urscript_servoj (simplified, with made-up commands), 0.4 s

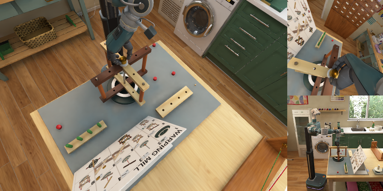R joints 99 32 -107 103 84 -101 157, 509 -117 271, 0 18 -98, 4 -98 -18, 27, tips 15 26 124, 21 67 125, 4 69 126, -12 63 122, -28 64 109. Torso joints 896. Base. Camera 861 -227 726, -35 24 -91, 41 91 9
servoj([1.7257, 0.5624, -1.8672, 1.7947, 1.4618, -1.7610, 2.7457])
rq_move(183)
set_thumb([0.015, 0.026, 0.124])
set_index([0.021, 0.067, 0.125])
set_middle([0.004, 0.069, 0.126])
set_ring([-0.012, 0.063, 0.122])
set_little([-0.028, 0.064, 0.109])
set_torso([0.896])
set_base([0.000, 0.000, 0.0000])

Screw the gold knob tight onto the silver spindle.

rq_move(153)
set_thumb([0.015, 0.020, 0.124])
set_index([0.021, 0.072, 0.125])
set_middle([0.004, 0.074, 0.126])
set_ring([-0.012, 0.074, 0.122])
set_little([-0.028, 0.076, 0.109])
set_base([0.000, 0.000, 0.0001])
